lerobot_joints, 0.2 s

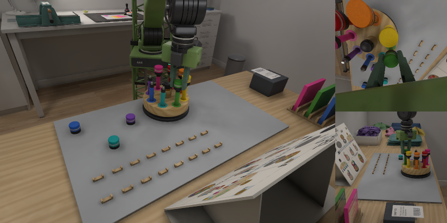R joints -11 32 106 0 43 36, 793 141 130, 0 0 -100, 43 90 0, 30. Torso joints 575. Base. Camera 1386 93 442, -82 3 -57, -1 100 6
{"j1.pos": -10.8, "j2.pos": 31.7, "j3.pos": 105.7, "j4.pos": 0.2, "j5.pos": 42.7, "j6.pos": 36.3, "grip.pos": 29, "t1.pos": 574.9, "forward.pos": 0.0, "left.pos": 0.0, "turn_left.pos": 0.0}

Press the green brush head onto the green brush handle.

{"j1.pos": -10.8, "j2.pos": 31.7, "j3.pos": 105.7, "j4.pos": 0.3, "j5.pos": 42.8, "j6.pos": 36.2, "grip.pos": 1, "t1.pos": 574.2, "forward.pos": 0.0, "left.pos": 0.0, "turn_left.pos": 0.0}
